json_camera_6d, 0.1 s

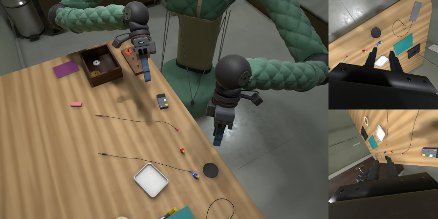R -57 -108 808, 18 98 6, -7 -5 100, 22. L 157 82 708, -6 84 54, -17 52 -83, 34. Camera 1592, 0 -57 -82
{"right": {"position": [-0.057, -0.108, 0.808], "rotation": [-0.981, 0.184, -0.062, -0.072, -0.046, 0.996], "gripper": 0.022}, "left": {"position": [0.157, 0.082, 0.708], "rotation": [0.983, 0.147, -0.113, -0.174, 0.523, -0.834], "gripper": 0.034}}

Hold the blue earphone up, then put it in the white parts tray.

{"right": {"position": [-0.035, -0.079, 0.804], "rotation": [-0.961, 0.168, -0.218, -0.222, -0.006, 0.975], "gripper": 0.022}, "left": {"position": [0.139, 0.115, 0.718], "rotation": [0.951, 0.192, -0.244, -0.310, 0.550, -0.776], "gripper": 0.034}}
